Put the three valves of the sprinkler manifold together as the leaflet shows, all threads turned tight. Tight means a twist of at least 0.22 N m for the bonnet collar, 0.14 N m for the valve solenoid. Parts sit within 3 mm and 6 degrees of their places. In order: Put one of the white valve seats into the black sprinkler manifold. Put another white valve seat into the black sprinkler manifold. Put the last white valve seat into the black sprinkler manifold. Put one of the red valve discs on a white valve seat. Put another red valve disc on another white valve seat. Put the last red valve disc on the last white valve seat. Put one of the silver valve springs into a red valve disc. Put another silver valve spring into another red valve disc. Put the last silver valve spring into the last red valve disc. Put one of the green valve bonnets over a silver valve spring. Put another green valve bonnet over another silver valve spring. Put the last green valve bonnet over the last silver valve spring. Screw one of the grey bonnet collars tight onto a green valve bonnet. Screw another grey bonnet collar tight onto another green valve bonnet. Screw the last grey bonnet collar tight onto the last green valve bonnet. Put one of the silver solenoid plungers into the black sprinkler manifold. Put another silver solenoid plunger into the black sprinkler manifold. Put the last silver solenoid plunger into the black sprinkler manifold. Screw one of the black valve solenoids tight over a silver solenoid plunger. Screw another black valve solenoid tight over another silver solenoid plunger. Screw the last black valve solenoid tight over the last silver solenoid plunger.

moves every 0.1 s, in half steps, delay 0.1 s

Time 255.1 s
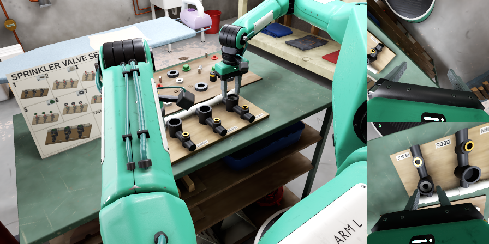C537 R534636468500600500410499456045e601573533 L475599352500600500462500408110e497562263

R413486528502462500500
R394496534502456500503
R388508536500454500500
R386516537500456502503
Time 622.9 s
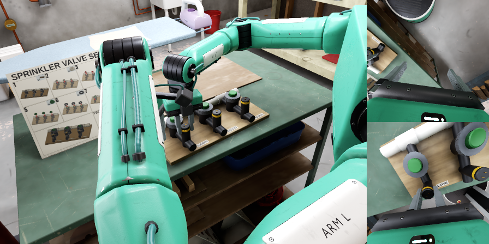C537 R492638420500600500595500530029e547590495 L475599354500600500460500408110e495561265

R502498500500512500500
hold
hold
R502498502498504500516
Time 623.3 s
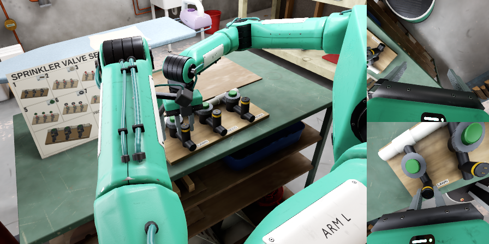C537 R492638420500600501597500524029e547590494 L475599354500600500460500408110e495561265

hold
hold
hold
hold
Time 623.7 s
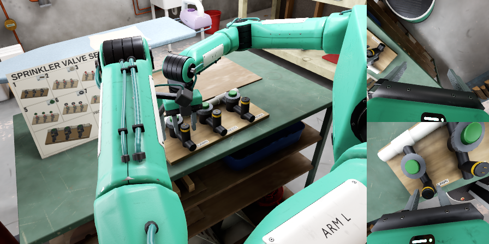C537 R492638420500600500597500523045e547590495 L475599354500600500460500408110e495561265

R502488500
R504474500
R506450499
R508432499
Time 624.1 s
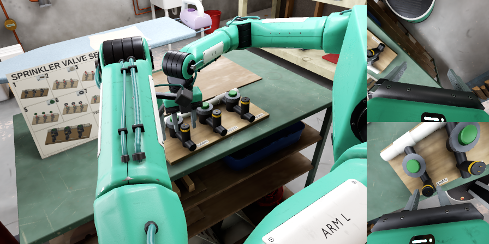C537 R492632420500600500597500522045e547587495 L475599354500600500460500408110e495561265

R519418494
R531412489e498428504
R546414482e503416506 Le498498504
R558422479e509414509
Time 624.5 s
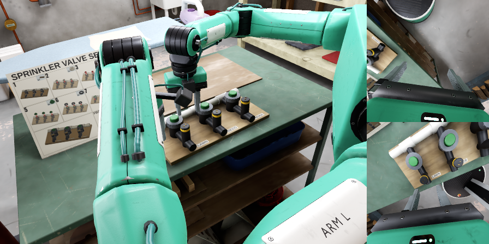C537 R498614417500600500597500522045e546573496 L475599354500600500460500408110e495561265

R562436480500500500500e508434503
R556448481e506456501
R540464486e504472500
R525476492e502474496
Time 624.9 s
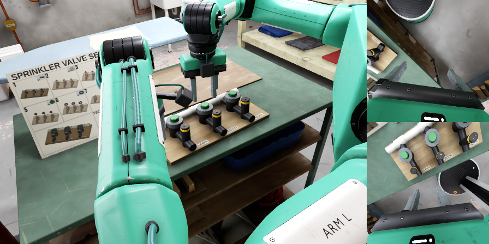C537 R509603413499600500597500522045e548563496 L475599354500600500460500408110e495561265

R514488497e502484498
hold
hold
hold
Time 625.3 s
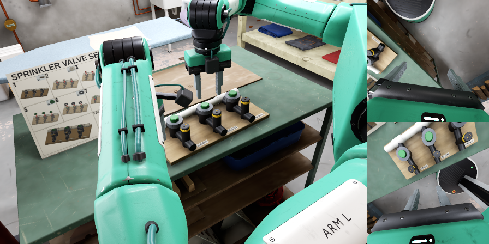C537 R511601413500600500597500522045e548559496 L475599354500600500460500408110e495561265

hold
hold
hold
hold
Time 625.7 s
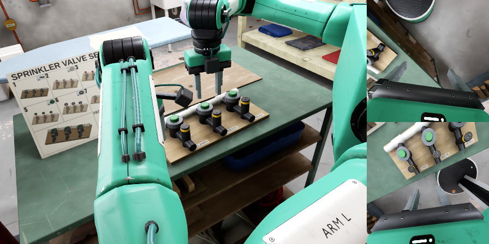C537 R511601413500600500597500522045e548559496 L475599354500600500460500408110e495561265

hold
hold
hold
hold
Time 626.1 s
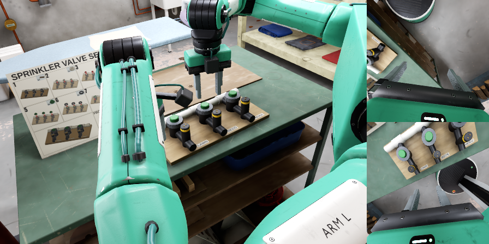C537 R511601413500600500597500522045e548559496 L475599354500600500460500408110e495561265

done
